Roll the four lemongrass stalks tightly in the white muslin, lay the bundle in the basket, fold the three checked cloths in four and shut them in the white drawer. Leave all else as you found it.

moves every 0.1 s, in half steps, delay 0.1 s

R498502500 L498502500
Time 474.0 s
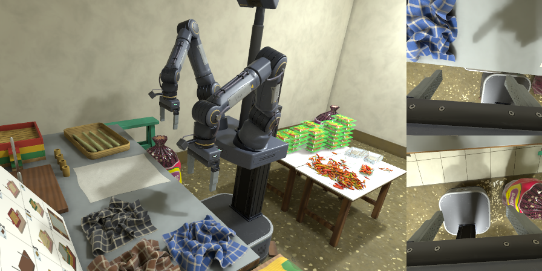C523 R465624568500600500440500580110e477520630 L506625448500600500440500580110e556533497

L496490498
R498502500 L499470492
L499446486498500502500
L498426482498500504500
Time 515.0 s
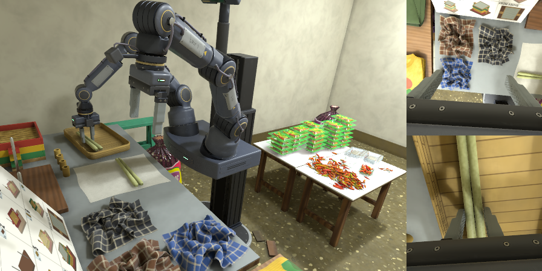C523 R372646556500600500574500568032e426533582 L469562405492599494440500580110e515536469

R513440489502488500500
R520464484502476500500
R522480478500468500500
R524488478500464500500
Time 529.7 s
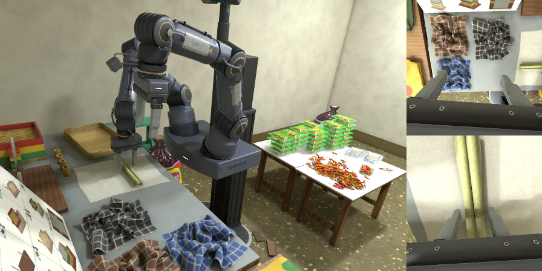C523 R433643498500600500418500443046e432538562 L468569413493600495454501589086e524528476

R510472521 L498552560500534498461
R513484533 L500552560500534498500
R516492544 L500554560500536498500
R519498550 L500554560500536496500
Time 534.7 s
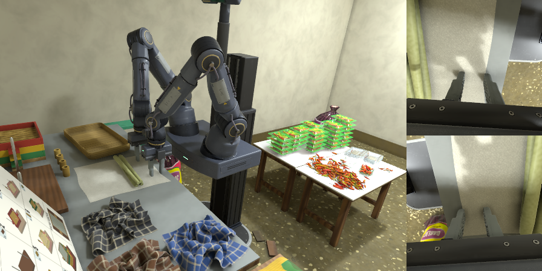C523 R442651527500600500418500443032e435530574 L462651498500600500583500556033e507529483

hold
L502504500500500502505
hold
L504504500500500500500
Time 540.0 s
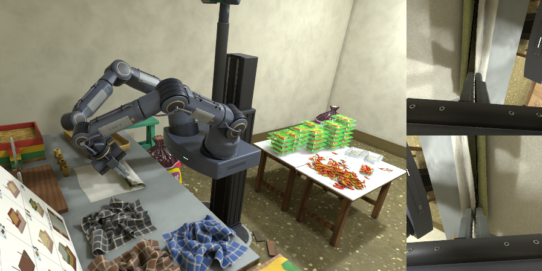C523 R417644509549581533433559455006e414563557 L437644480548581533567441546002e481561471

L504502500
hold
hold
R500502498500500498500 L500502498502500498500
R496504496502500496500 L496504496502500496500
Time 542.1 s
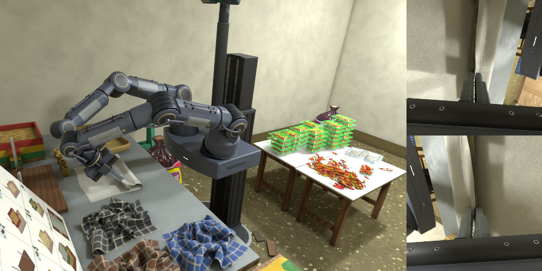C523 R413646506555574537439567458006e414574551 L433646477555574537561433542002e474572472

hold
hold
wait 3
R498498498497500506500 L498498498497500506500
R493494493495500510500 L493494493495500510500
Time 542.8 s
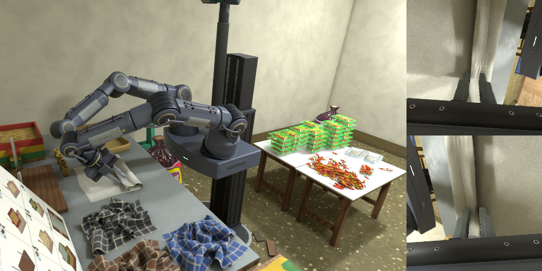C523 R413646506555574537439567458017e414574551 L433646477555574537561433542016e474572472

R489490491491500515500 L489490491491500515500
R489488491488500519500 L489488491488500519500
R493484493486500521500 L495484493486500521500
R498484496486500521500 L500484496486500521500
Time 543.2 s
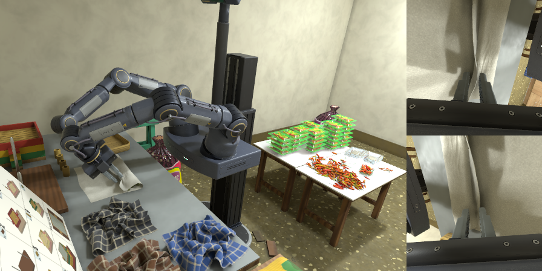C523 R410645504548581533433558454017e414569553 L430645476548581533567442546016e476567472

R502484500486500521500 L502484498486500521500
R504484502486500521500 L502484500486500521500
R504488500489500515500 L504488500489500515500
R502492500493500509500 L504492500493500509500
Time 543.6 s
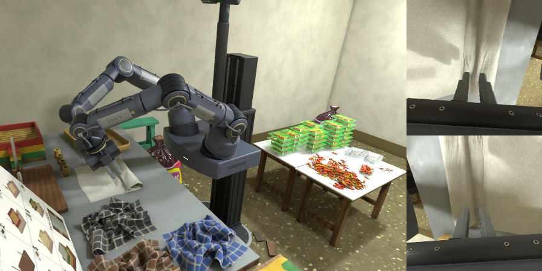C523 R410641504535591524425543449017e416558559 L430641475535591524575458551016e483556472

R502498500497500506500 L502498500497500506500
hold
R504500500
hold
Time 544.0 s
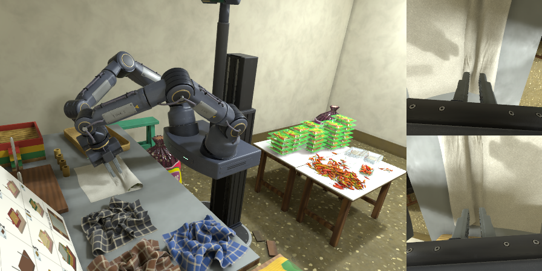C523 R410640504531593521423537448017e417554560 L430640475531593521577463552016e485553473

R504500500500500500540 L504502500500500500540
R508500503496500504540 L508500503497500506540
R513500507493500509540 L514500505493500511540
R519496512488500517540 L521496510488500517540
R523496514486500521540 L523496512486500521540
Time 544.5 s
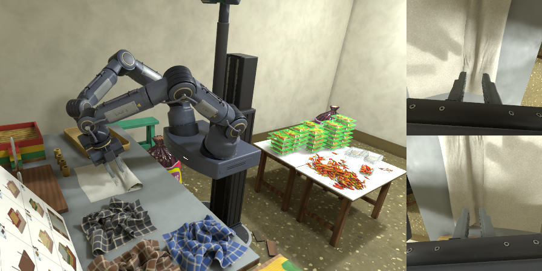C523 R411640504528594519422534447019e418552562 L430640476527594519578467553034e488550473

R523494514486500523540 L525494514486500523536
R523496514486500523537 L523496514486500523500
R523496514484500523500 L523496514486500523500
R521494514486500521500 L521496514486500521500
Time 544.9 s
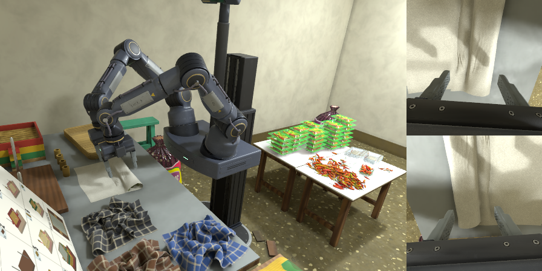C523 R415639507513599509418515444077e423541569 L435639478512599509582485556085e498540475

R519494510488500517500 L519496510488500517500
R514498505493500511500e501494510 L514498505493500509500
L508500503498500504500
hold
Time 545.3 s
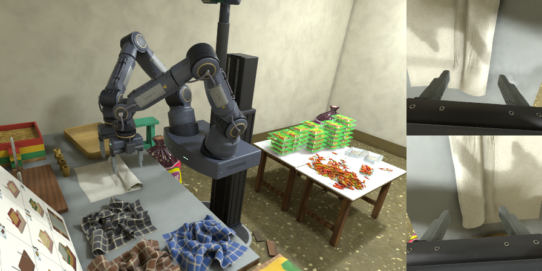C523 R418637509501600500418501443085e428534574 L438638481500600501583499556085e504533478

hold
hold
R504510500 L502510500
R504522498 L502522500
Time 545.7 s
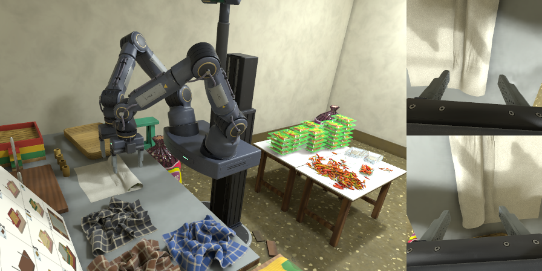C523 R418638509500600500418500443085e428535574 L438638481500600500583500556085e505533478

R506534499 L504534500
R506540499 L504540502
R508542499 L504544502
R508542497 L502544502
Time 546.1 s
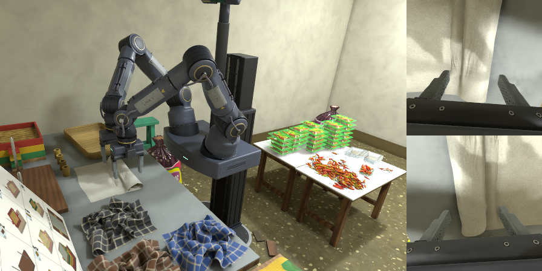C523 R419645509500600500418500443085e426537572 L438645481500600501583500556085e502535478

R506534499 L502534502
R504522498 L504522502
R504510500 L504508500498500502500
L504504500
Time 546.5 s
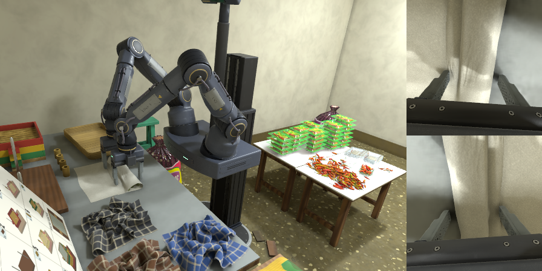C523 R419651509500600500418500443085e425540568 L438651482500600500583500556085e498538477

hold
hold
R502500500500500502496
hold
hold
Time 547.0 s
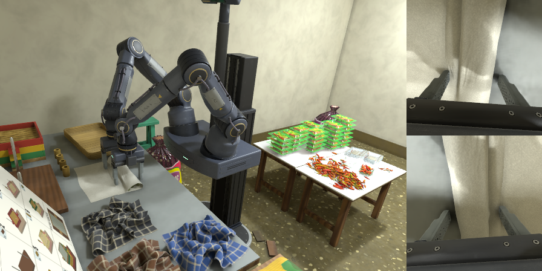C523 R419651509500600500418500443085e426540568 L438651482500600500583500556085e498538477

R504502500500500500496
hold
R504502500500500500496
hold
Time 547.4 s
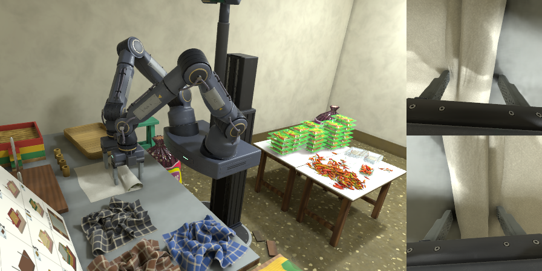C523 R419651509500600500418500443077e426540568 L438651482500600500583500556085e498538477

R502500500500500500496
hold
R502500498500500500496
hold
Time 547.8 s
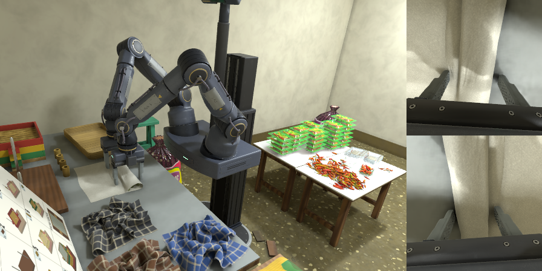C523 R419651509500600500418500443069e426540568 L438651482500600500583500556085e498538477

R504502500500500500496
hold
R502500500500500500496
hold
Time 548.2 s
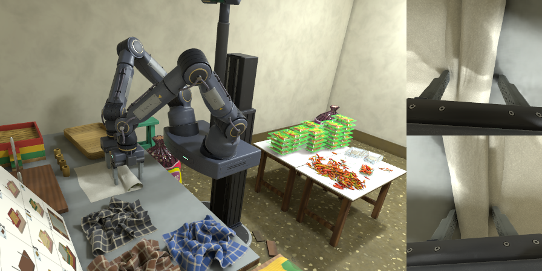C523 R419651509500600500418500443061e425540568 L438651482500600500583500556085e498538477

R502500500500500500496
R504502500
R504502500500500502496
hold
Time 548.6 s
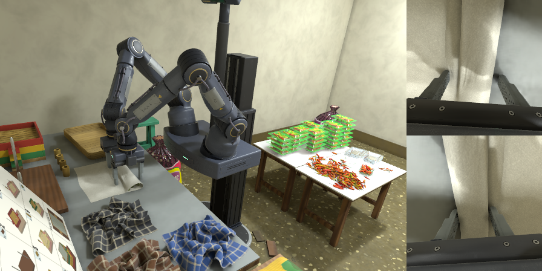C523 R419651509500600500418500443053e425540568 L438651482500600500583500556085e498538477

R502500498500500500496
hold
R502502500500500500496
R504502500
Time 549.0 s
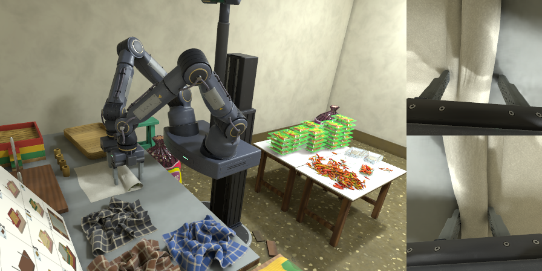C523 R419651509500600500418500443045e425540568 L438651482500600500583500556085e498538477

R504502500500500500496
hold
hold
hold
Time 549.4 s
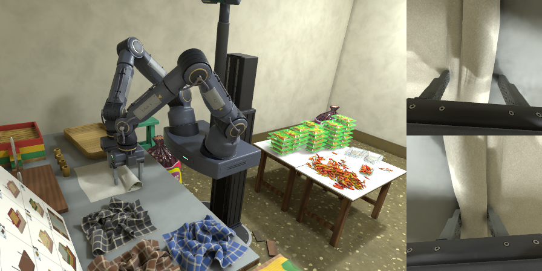C523 R419651509500600500418500443043e425540568 L438651482500600500583500556085e498538477

R506502503
R508502503
R510500505
R510500505
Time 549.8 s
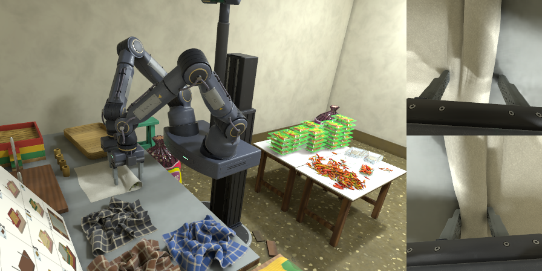C523 R420651509500600500418500443043e426539568 L438651482500600500583500556085e498538477

R510502505
R508502505
hold
hold
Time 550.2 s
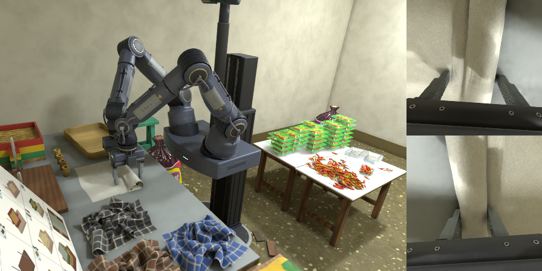C523 R421651510500600500418500443043e426539569 L438651482500600500583500556085e498538477

hold
hold
hold
hold
hold
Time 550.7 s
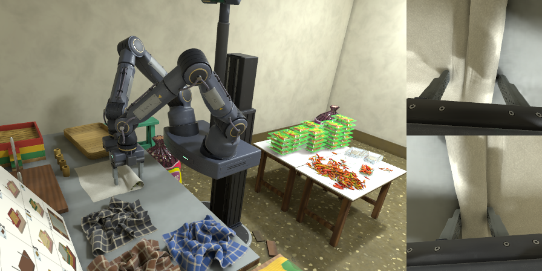C523 R421651510500600500418500443043e426539569 L438651482500600500583500556085e498538477

hold
L502500500500500500496
hold
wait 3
L504502498500500500496
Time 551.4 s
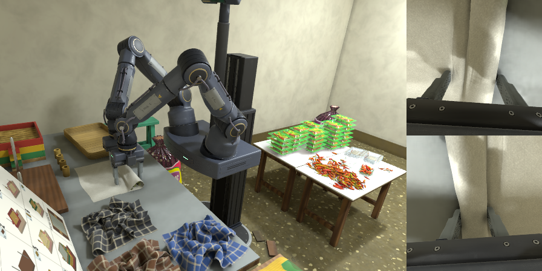C523 R421651510500600500418500443043e426539569 L438651482500600500583500556081e498538477

hold
L502502500500500500496
hold
L502500500500500500496
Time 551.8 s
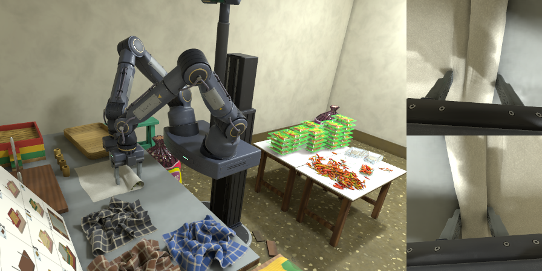C523 R421651510500600500418500443043e426539569 L438651482500600500583500556073e498538477

hold
L504502500500500502496
L504502500
L504502498500500500496
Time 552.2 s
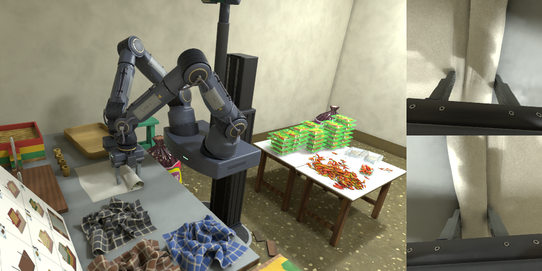C523 R421651510500600500418500443043e426539569 L438651482500600500583500556065e498538477

hold
L502500500500500500496
L502500500
L502500500500500502496
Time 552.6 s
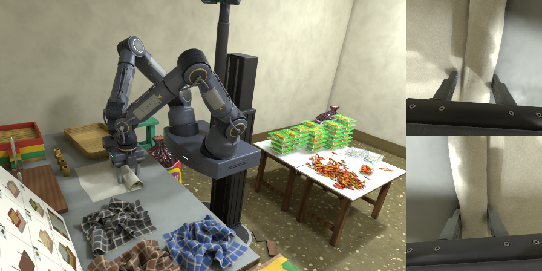C523 R421651510500600500417500444043e426539569 L438651482500600500583500556057e498538477

hold
L502502498500500500496
hold
L500502500500500500496
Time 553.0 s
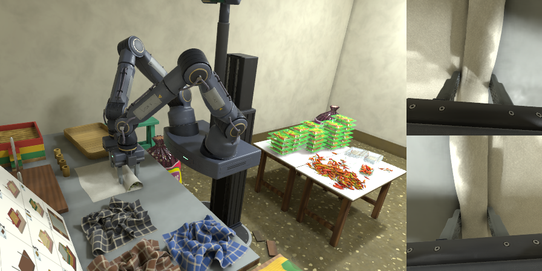C523 R421651510500600500417500444043e426539569 L438651482500600500583500556050e498538477

hold
R506500501 L502502500500498502496
hold
hold
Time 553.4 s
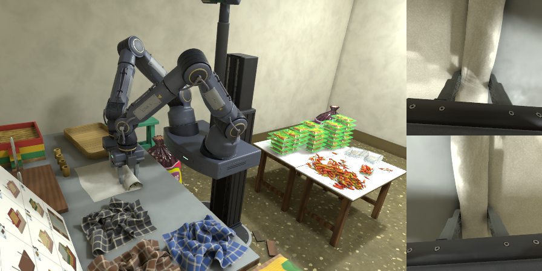C523 R421651510500600500417500444043e426539569 L438651482500600500583500556048e498538477

hold
L504500502
L506500503
L508500505
L508502505
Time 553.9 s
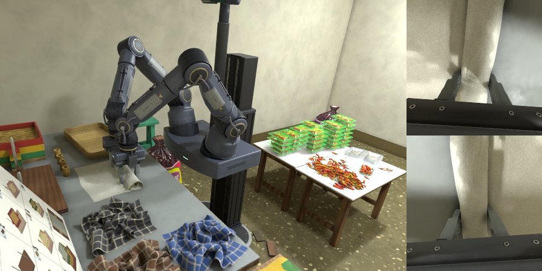C523 R421651510500600500417500444043e426539569 L439651482500600500583500556048e498538477

L508502505
hold
L504500500502500500506
hold
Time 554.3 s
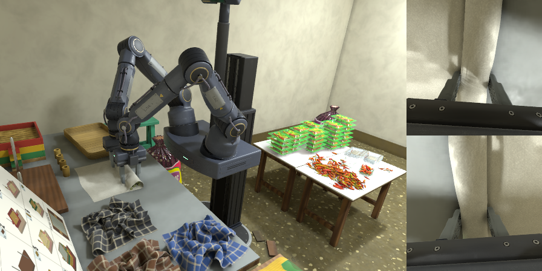C523 R421651510500600500418500443043e426539569 L440651483500600500582501557047e499537478

L504502500500500500500
hold
hold
hold
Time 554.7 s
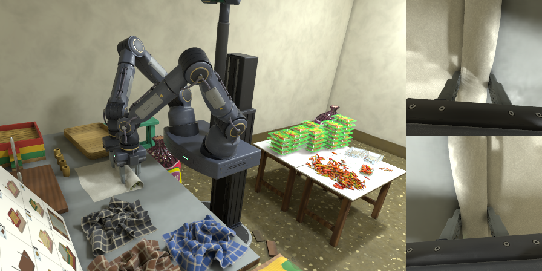C523 R421651510500600500418500443043e426539569 L440651483500600500583500557047e499537477

hold
R506500503504500496500 L506500503505500494500
R510498505507500491500 L510496505509500489500
R513494507512500483500 L513494509512500483500
R517492510514500479500 L517494512514500479500
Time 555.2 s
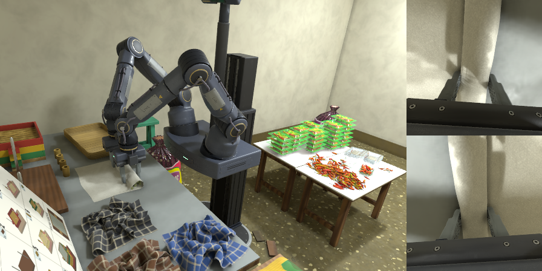C523 R422650511505600503418506444043e425540569 L441650483505600504582494556047e498538476

R517492510516500477500 L517494512516500477500
R517492510516500475500 L517492512516500477500
R519494510516500475500 L517494512516500475500
R517494510514500477500 L517494512516500475500
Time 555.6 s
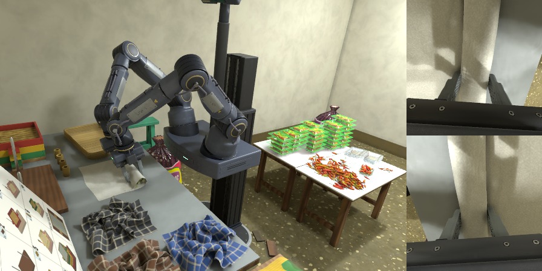C523 R425648513522596515421526445043e421544568 L444648486521597514580475555047e496542474

R517494510516500477500 L517494512518500476500
R517492510516500477500 L517494512516500477500
R519494510516500477500 L517494512516500477500
R519494510514500477500 L517494512516500475500
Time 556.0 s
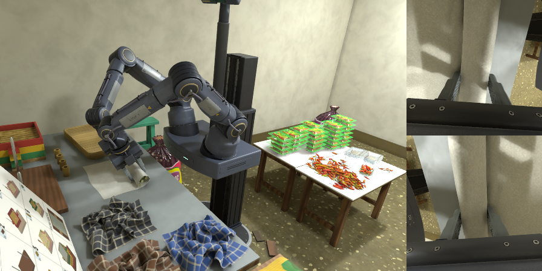C523 R428647515537589526427546450043e417550566 L447647488537589525574455550047e491547472

R517494510514500477500 L517494512516498475500
R517494510516500477500 L517496512516498477500
R519494510516500477500 L517496512516500477500
R519496510516500477500 L517496512516500475500
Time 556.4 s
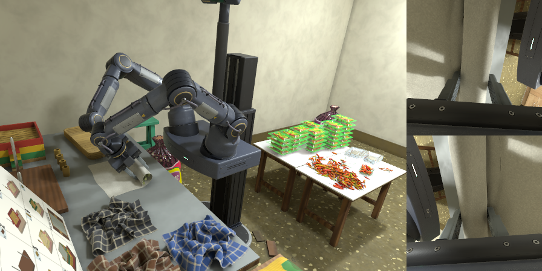C523 R431645517551578536436563456043e414556563 L449646490551578535565438544047e487553470

R517496510514500477500 L517496512516500477500
R515496509514502479500 L515496509514498479500
R513496507511502485500 L513498507512498483500
R510500505507500491500 L510500505507500489500
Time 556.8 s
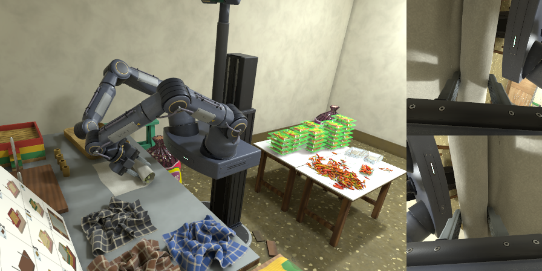C523 R433644519563565543447576464043e412563560 L452644492563565543554424537047e483560469

R506500503503500494500 L508500503
hold
R504500500
hold
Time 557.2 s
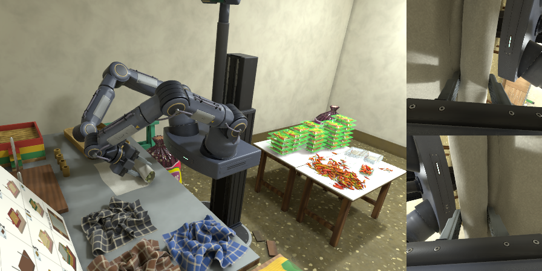C523 R434644520566561544450579465043e411566559 L453644493565562544551422535047e482562469

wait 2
L502502500497500506514
L502502500491500513500
L502504500486500523500
L502504500481500528500
